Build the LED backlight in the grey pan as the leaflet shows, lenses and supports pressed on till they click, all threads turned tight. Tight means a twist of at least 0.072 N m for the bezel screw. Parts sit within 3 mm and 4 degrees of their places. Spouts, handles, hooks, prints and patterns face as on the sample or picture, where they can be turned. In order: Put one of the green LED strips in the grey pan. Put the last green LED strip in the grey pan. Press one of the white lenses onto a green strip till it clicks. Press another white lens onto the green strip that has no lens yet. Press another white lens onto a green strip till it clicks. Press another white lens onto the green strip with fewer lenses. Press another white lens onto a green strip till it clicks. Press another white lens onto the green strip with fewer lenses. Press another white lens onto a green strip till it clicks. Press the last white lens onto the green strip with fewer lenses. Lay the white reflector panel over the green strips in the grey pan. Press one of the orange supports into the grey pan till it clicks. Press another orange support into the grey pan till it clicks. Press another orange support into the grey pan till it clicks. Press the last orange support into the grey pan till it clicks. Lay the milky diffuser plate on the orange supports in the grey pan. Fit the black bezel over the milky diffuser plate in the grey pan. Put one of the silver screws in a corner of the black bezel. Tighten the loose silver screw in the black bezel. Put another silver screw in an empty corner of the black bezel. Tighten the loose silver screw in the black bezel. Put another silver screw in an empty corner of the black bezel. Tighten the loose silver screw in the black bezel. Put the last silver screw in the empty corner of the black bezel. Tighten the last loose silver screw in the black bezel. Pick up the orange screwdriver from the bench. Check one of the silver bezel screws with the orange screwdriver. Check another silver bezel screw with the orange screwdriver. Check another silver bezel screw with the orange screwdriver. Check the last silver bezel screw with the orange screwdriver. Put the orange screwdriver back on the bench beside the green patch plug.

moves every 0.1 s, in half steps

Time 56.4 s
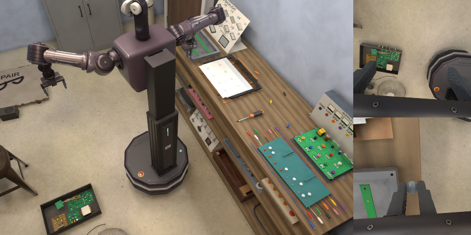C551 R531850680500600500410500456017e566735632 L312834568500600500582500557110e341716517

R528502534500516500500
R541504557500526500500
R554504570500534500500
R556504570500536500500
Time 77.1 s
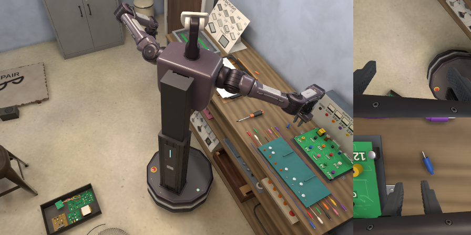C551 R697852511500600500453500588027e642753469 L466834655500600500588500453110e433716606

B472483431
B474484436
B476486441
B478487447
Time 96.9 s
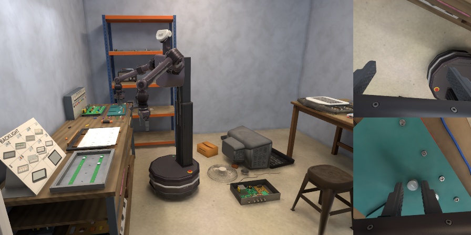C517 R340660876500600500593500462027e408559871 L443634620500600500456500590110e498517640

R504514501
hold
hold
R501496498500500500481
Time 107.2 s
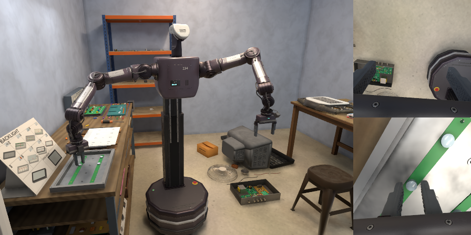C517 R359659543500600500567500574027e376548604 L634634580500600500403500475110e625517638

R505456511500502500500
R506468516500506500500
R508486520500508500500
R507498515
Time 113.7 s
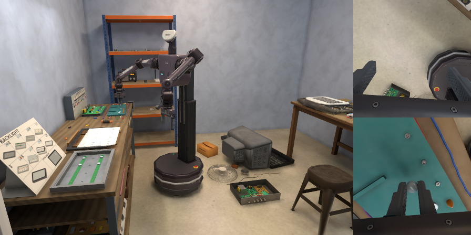C517 R343653867500600500596500470017e405542876 L483634627500600500440500580110e533517658

R490494510500484500500
R497498505500490500500
R500498503
hold
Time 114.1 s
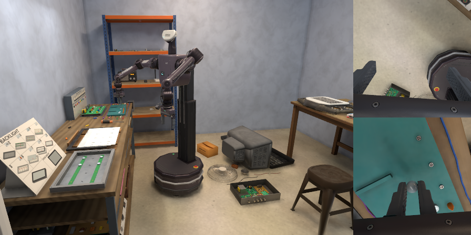C517 R342652869500600500598500478017e405544875 L483634627500600500440500580110e533517658

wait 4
R504498501
hold
hold
R503498500
hold
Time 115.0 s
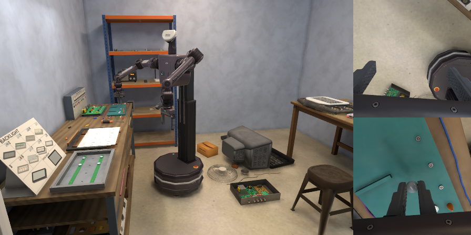C517 R342652869500600500598500478017e405544875 L483634627500600500440500580110e534517658

B501501502
B505502506
B510505513
B515507520
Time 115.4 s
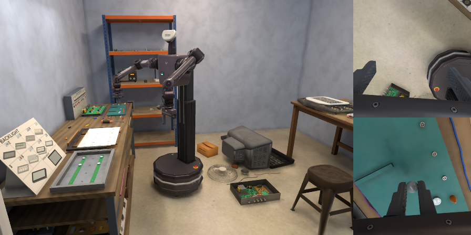C517 R338652862500600500598500481017e402544871 L486634625500600500437500578110e535517657

B521510527
B526513533
B530516539
B533517545
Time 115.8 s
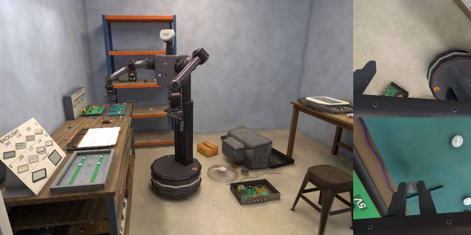C517 R325652831500600500600500491017e389544850 L498634611500600500429500571110e542517649

B537519550
B541522555
B544524559
B547526563
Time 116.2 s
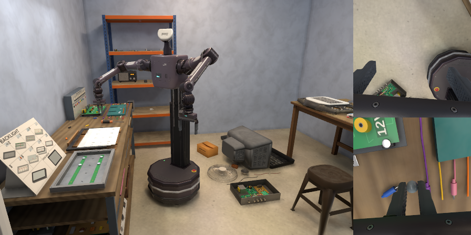C517 R312653781500600500600500509017e372544812 L520634594500600500418500557110e556517640

B549527567
B551528569
B553529571
R505496503499500502500 B554530572
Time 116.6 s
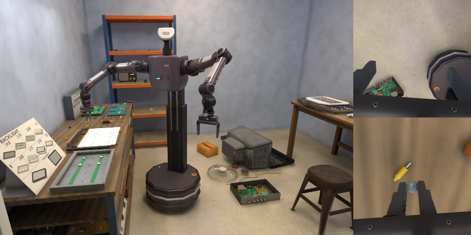C517 R307652724500600500596500527017e359543760 L546634579500600500409500541110e576517630

B554530574
B554530574
B554530573
R503498502 B553530572
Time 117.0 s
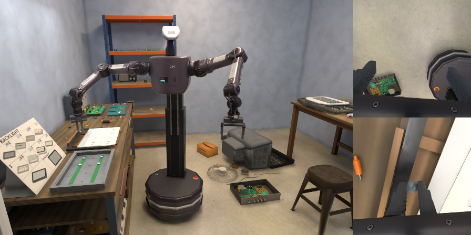C517 R318652648500600500586500551017e359542703 L586634568500600500401500517110e599517626

B552529570
B550528568
B548526565
B545524561
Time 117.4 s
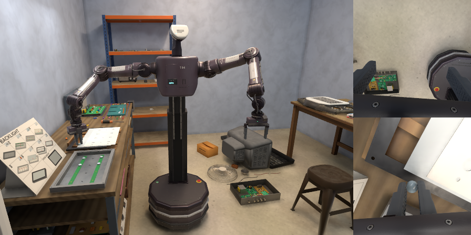C517 R341652589500600500574500567017e370543651 L620634567500600500400500496110e621517626

B542522556
B539521552
B536519548
B531516542
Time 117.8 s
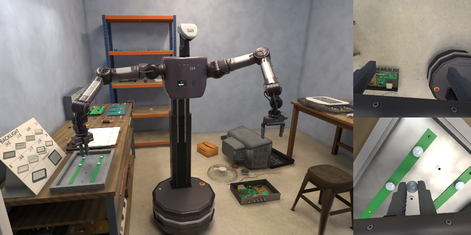C517 R366652549500600500563500578017e385543613 L645634571500600500402500481110e638517629

B527514536
B522511529
B517508523
B512506516
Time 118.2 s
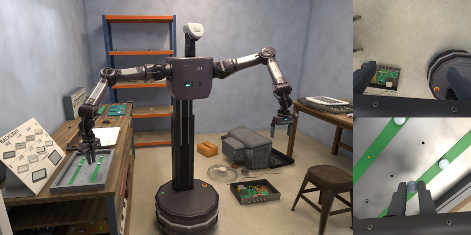C517 R382652530500600500556500583017e397543592 L658635574500600500404500472110e647517632

B507504509
hold
hold
hold
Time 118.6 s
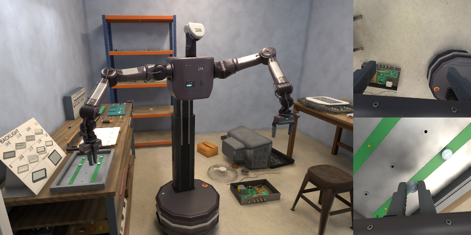C517 R384652528500600500555500584017e400543589 L659634575500600500404500471110e648517633

hold
hold
hold
hold
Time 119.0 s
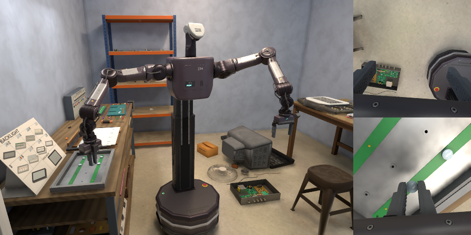C517 R384652527500600500555500584017e400543589 L659634575500600500404500471110e648517632

hold
hold
R510498497500498500500
R520500490500496500500
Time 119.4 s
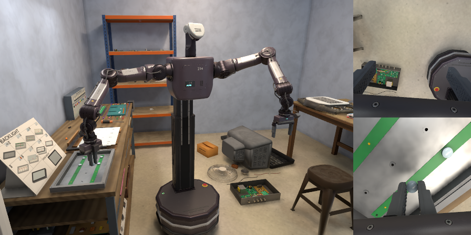C517 R385652527500600500554500584017e400543589 L659634575500600500404500471110e648517633

R519506491
R512512496
R504508501
hold
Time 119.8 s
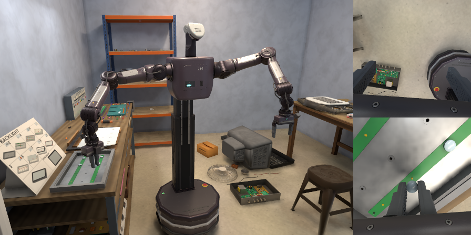C517 R387654525500600500554500584017e400547588 L659634575500600500404500471110e648517633

hold
hold
R502516501
R502534501
R500532503
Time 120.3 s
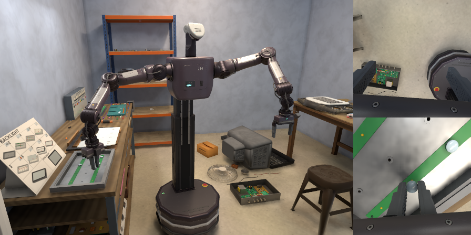C517 R387658525500600500554500584017e401550587 L659634575500600500404500471110e648517633

R500520503
R500514503
R500510503
R500510503
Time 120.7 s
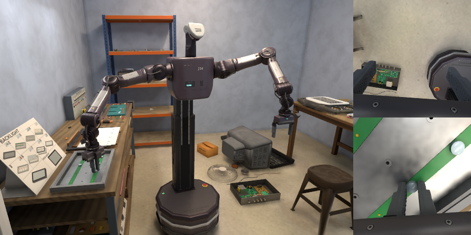C517 R387662525500600500554500584017e402553587 L659634575500600500404500471110e648517633

R502516504
hold
hold
hold
R500506503
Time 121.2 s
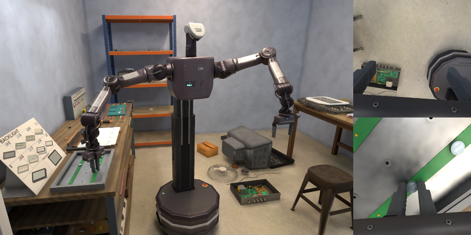C517 R387662525499600500554501584017e402554587 L660635575500600500404500471110e648517632

R500500503501500498510
R500498503
hold
hold
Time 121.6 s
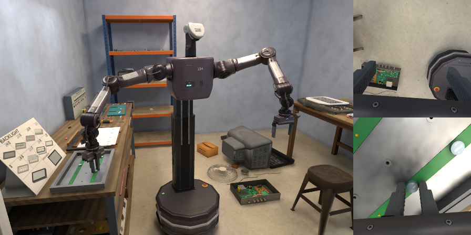C517 R387662525500600500554500584026e402553587 L659634575500600500404500471110e648517633

R502496504
R500482503
R498468503
R492460511499504502500
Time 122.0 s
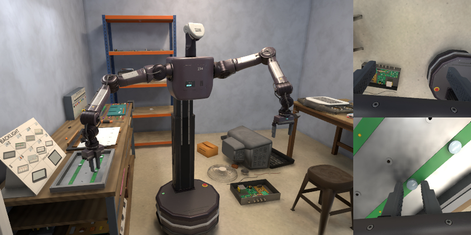C517 R387659525500600500554500584027e401551587 L659634575500600500404500471110e648517633

R485458521500510500500
R478472531500518500500
R473490535500524500500
R476498530498520499500
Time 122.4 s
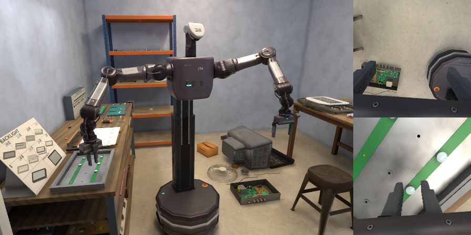C517 R382653531500600500564500577027e399540590 L659634575500600500404500471110e648517633

R482498522498514499500
R491498513
hold
hold
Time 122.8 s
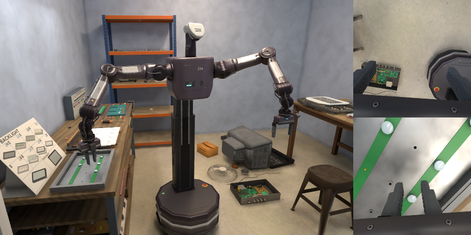C517 R380653533500600500568500573027e399537590 L659634575500600500404500471110e648517633

B499499498
B495498492
B489496484
B483493475
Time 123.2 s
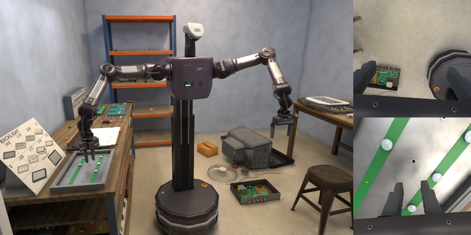C517 R374653540500600500571500571027e396537595 L655635572500600500403500475110e646517631

B478490467
B473488459
B468487452
B464486445
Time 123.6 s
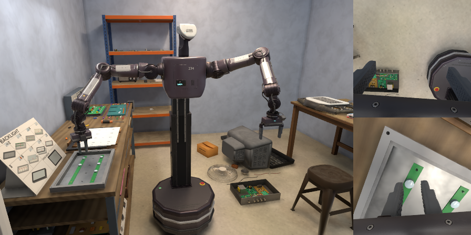C517 R352653572500600500580500561027e383537620 L635634566500600500401500488110e636517626

B460485440
B456483434
B453482430
B450481425
